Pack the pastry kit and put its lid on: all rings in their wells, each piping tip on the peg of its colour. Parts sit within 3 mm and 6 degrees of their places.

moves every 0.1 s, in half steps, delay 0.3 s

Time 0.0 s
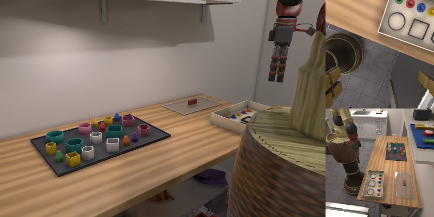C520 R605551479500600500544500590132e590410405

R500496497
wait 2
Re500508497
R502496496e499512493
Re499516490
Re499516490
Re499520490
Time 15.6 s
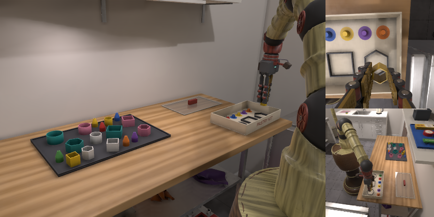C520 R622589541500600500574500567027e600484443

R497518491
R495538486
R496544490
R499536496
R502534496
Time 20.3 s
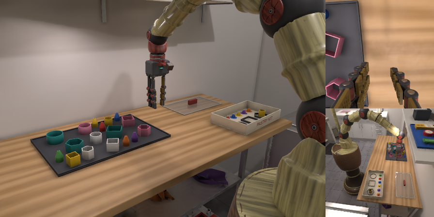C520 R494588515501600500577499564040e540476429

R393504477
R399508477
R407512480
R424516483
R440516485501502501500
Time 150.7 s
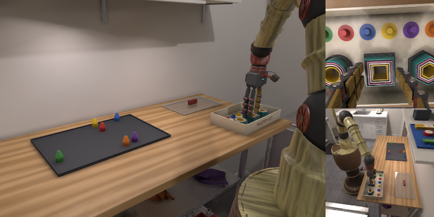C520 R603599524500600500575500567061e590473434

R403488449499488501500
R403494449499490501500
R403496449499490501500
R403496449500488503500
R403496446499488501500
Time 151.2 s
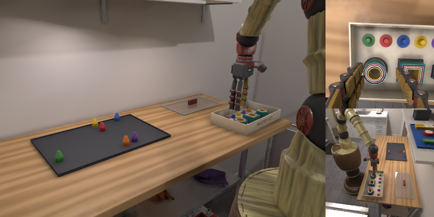C520 R585588514500600501569499573061e580463423

R404496447499490501500
R403496449500490503500
R403498449500488503500
R403496449499488501500
R403496449499490501500
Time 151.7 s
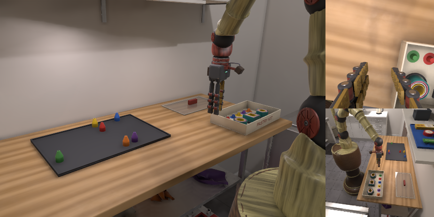C520 R555588499501600500560499580039e569457414

R403496449499490501500
R403498449499488501500
R403498449500488503500
R403496449500488503500
R403496449499488501500
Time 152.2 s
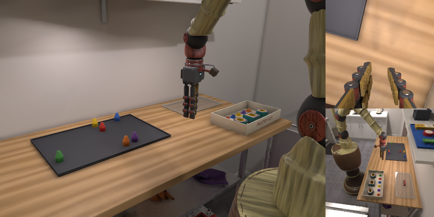C520 R530588487501600500552500585030e558455407

R403496449499490501500
R401498450500490503500
R401496450500488503500
R403496449499488501500
R403496449499490501500
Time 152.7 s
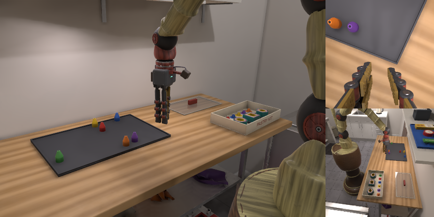C520 R503588473501600500542500591030e547455401

R403498449500490503500
R401496450500488503500
R401496450500488503500
R401498450499488501500
R403500449499490501500
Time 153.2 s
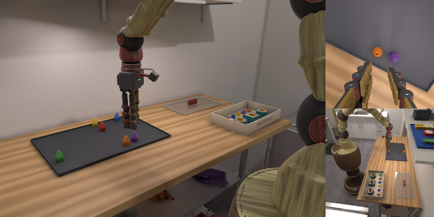C520 R474588458501600500532500595030e535458397

R403502452500490503500
R404504450500488503500
R408508452499488501500
R415512456499490501500
R429516465500492503500
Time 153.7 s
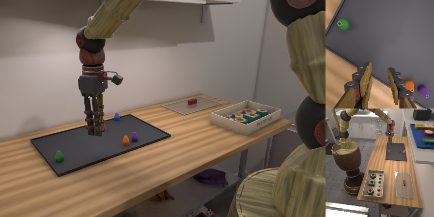C520 R446588444501600500522500598030e521464393

R446518471500494503500
R461514479500494503500
R475512488
R489508494
R499502499
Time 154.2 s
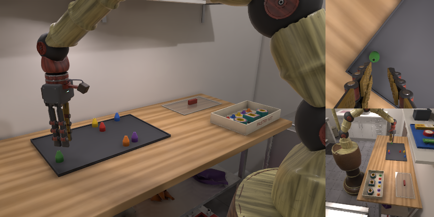C520 R426592433501600500513500599030e507473391

hold
hold
hold
hold
hold
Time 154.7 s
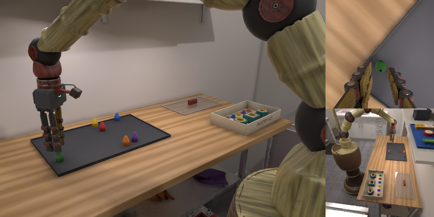C520 R420595430500600500511500599030e504475390

R504496504
R505496506
hold
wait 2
R503506497500498500500
R503518497
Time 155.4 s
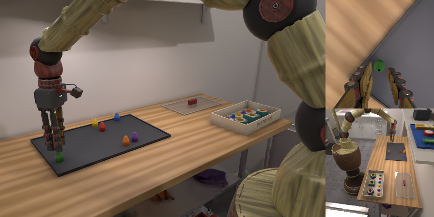C520 R421595431500600500511500599030e505475391

R501528499
R501530501
R503528500
R503522500500500500483
R503514500
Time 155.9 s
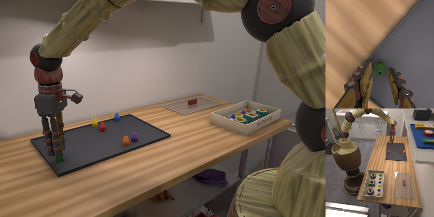C520 R420600431500600500511500599030e503477391

R503506500
R503500500
hold
hold
hold
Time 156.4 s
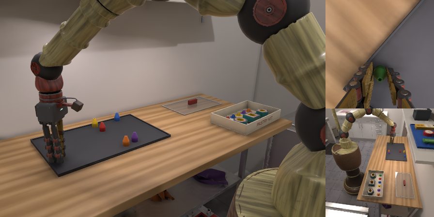C520 R420605431500600500511500599023e501480392

hold
R504478502
R504454502
R508428503500494503500
R520418506500488500500
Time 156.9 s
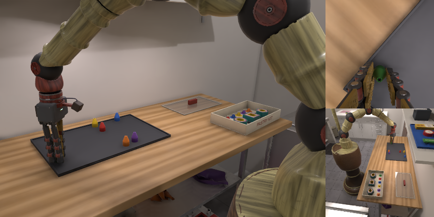C520 R421605431500600500511500599022e501480392

R546422520500480500500
R574440535499472499500
R592462543499468499500
R598478546499468499500
R600490546499468499500
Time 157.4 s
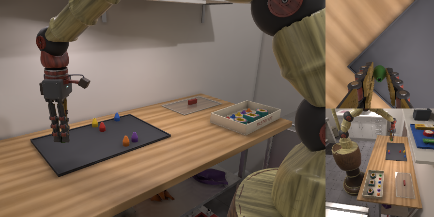C520 R427587434499600500499500600022e510470390

R600494546501468499500
R600496546501468499500
R602496544501468499500
R600498546501468499500
R599496544500468497500
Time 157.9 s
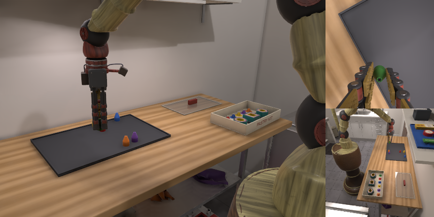C520 R453583446499600500469500595022e526460392

R599498544500468497500
R599498544500470500500
R600498543500470500500
R599496544501468499500
R599496544501468499500
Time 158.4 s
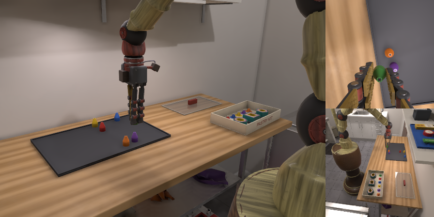C520 R480583459499600499442500581022e539455395

R599498544501468499500
R600498543501468499500
R598498543501468499500
R598498543500470497500
R599502541500470497500
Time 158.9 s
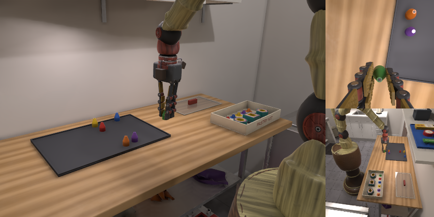C520 R508583472499600499420500560022e551453399

R598504543501468499500
R596508541501468499500
R589510540501472499500
R580514535501474499500
R564516528501478499500
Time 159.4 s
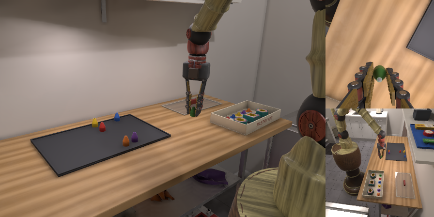C520 R534584484499600499406500534022e561453404

R549516520501484499500
R534514512501488499500
R520510506501492499500
R510504502
hold
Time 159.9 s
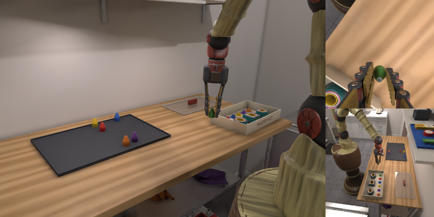C520 R552589492499600499401500515022e568456411

hold
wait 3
R499496496
R497496494
hold
hold
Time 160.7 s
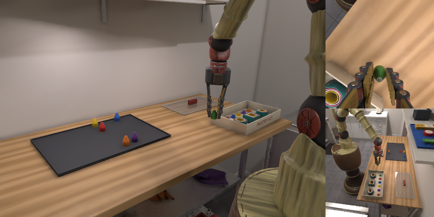C520 R554591494500600499401500511022e569457412

hold
B500498500
B499490500
B498478500
B497467500
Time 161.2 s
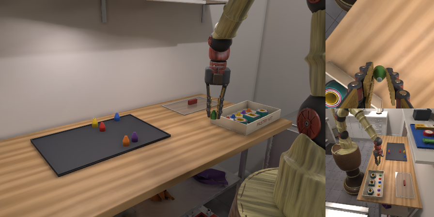C520 R554591493500600499401500511022e569457412

B496460500
B496456500
B496457500
B497463500
B498472500
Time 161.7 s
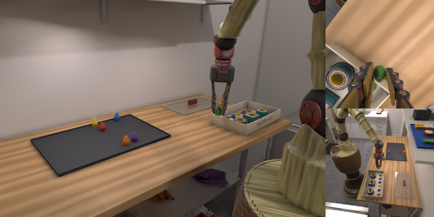C520 R562591507500600499401500511022e576457424

B499484500
hold
hold
hold
hold
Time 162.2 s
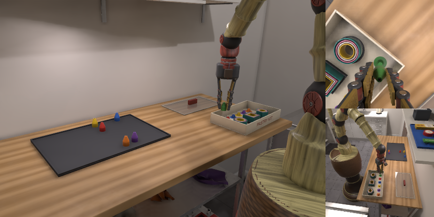C520 R570591520500600499401500511022e584456438

hold
hold
R502496496
hold
hold
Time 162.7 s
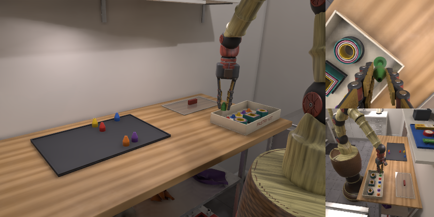C520 R570591520500600499401500511022e585457439

hold
R500518497
R500540497
R500546497
R500540497
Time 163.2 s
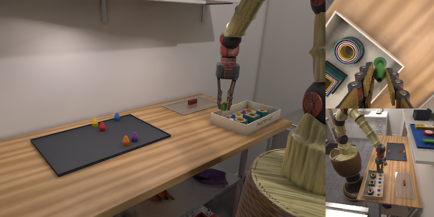C520 R570591520500600499401500511022e585457438

R500532494
R502526496
R500518497
R500510497
hold
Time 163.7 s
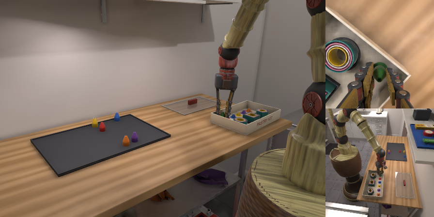C520 R569603519500600499401500511022e584462444

R502498496
hold
hold
R502498496500500500510
R502498496500500500506
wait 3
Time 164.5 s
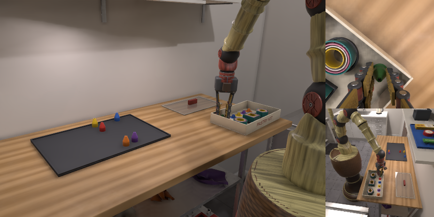C520 R569605519500600500401500511022e583463445

R500496500
R500486500
R501466499
R496444493500504500500
R486426488500508500500
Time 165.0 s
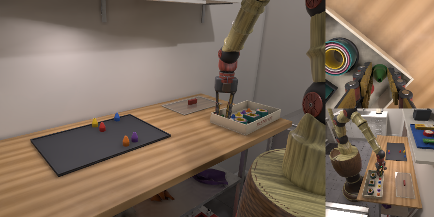C520 R569605519500600499401500511029e583463445

R463428475500516500500
R432450460500526500500
R413474448499530499500
R406486443500532500500
R406490443499532501500
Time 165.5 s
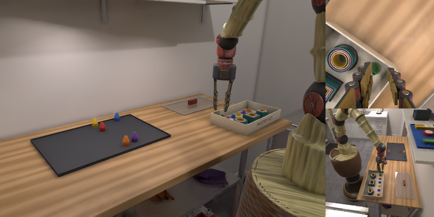C520 R564590516500600500402500521029e583456437

R407494442499532501500
R408496443499532501500
R407498442499532501500
R404498442500532503500
R404498442500532503500
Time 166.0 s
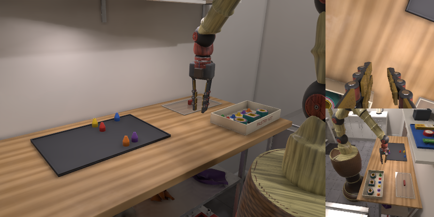C520 R538588501501600500413501549028e574453428

R407498442499532501500
R407498442499532501500
R406500443500532503500
R406500443500534503500
R406502443499534501500
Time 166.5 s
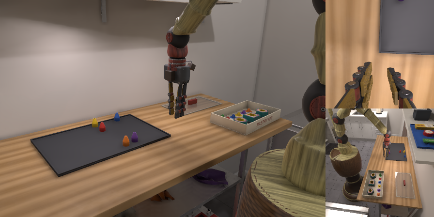C520 R515588487501600500429501571028e564453422

R406506443499532501500
R411510446500530503500
R418512451500528503500
R432514457499524501500
R447518467499520501500
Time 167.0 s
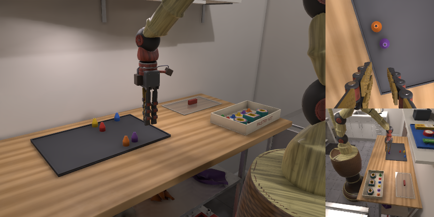C520 R486589470500600500457500590028e552455417

R463516478500514503500
R478514485500510503500
R488508493
R497502497
hold
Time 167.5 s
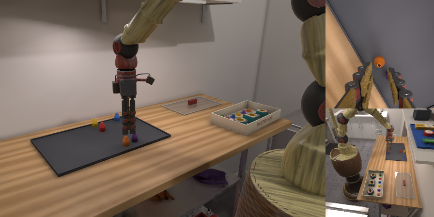C520 R471594461500600500475500597028e542460415

R503496500500502500500
hold
hold
R501508501500498500500
R501518504
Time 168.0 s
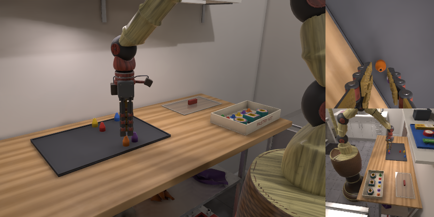C520 R470595460500600500477500597028e540461415

R503528503
R501530501
R501528499
R501522499501500501484
R504514499
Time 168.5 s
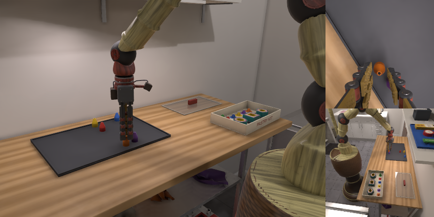C520 R469600460500600500476500597028e538463417

R504506499
hold
hold
hold
hold
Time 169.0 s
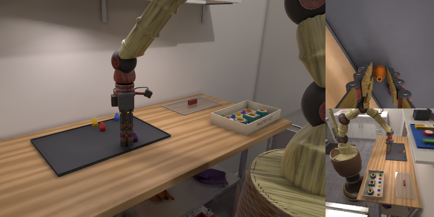C520 R470605460499600500476500597026e536466418

hold
hold
hold
R504496502
hold
